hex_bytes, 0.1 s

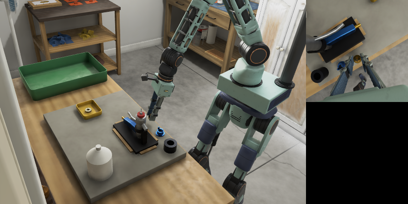R 29 772 1000, -25 97 -7, -29 -1 96, 27. Base. Camera 1698, 3 58 82, 100 -4 0

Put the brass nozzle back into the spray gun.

8047FE7F4800800800DCF800800800
